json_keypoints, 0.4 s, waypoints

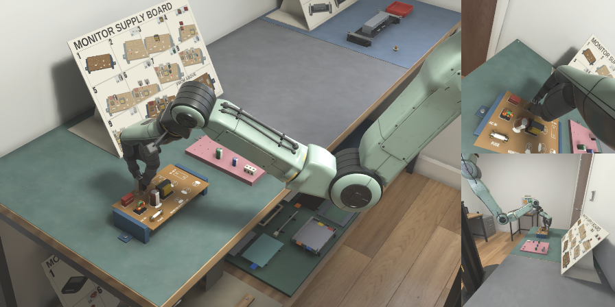R 685 -85 86, 2 -2 -100, 79 -61 3, 0, tips 19 42 148, 22 69 150, 8 54 76, -13 52 68. Camera 479 887 876, 2 -81 -59, -100 -6 6
{"arm": {"points": [682.3, -82.9, 205.8, 676.9, -79.3, 85.6, 692.7, -91.5, 86.2], "thumb": [19.4, 42.5, 148.3], "index": [21.6, 68.5, 150.2], "middle": [8.3, 54.0, 76.3], "ring": [-13.2, 51.6, 67.8]}}

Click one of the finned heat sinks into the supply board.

{"arm": {"points": [679.6, -82.8, 203.4, 676.6, -79.8, 83.1, 692.5, -92.3, 84.1], "thumb": [21.3, 55.5, 144.2], "index": [23.4, 56.1, 145.8], "middle": [8.2, 53.1, 76.8], "ring": [-13.2, 51.7, 67.9]}}
